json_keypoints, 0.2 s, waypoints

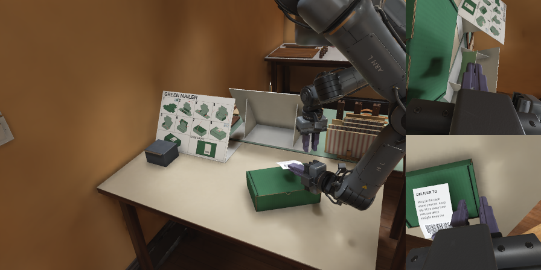R 72 -99 958, 0 0 -100, -82 -57 0, 21. L 103 10 933, 86 -49 -16, 10 -14 99, 0. Base. Camera -108 876 1565, 48 -73 -48, -86 -50 -11
{"right": {"points": [72.7, -99.6, 1078.4, 89.4, -87.8, 958.4, 55.4, -111.1, 958.5]}, "left": {"points": [0.4, 69.4, 951.6, 104.1, 8.8, 942.9, 102.1, 11.6, 923.0]}, "base": [0.0, 0.0, 0.000]}

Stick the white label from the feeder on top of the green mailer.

{"right": {"points": [92.7, -91.1, 1067.4, 109.3, -79.3, 947.4, 75.3, -102.7, 947.5]}, "left": {"points": [2.9, 67.7, 933.6, 106.6, 7.1, 924.8, 104.6, 10.0, 905.1]}, "base": [0.1, 0.1, 0.000]}
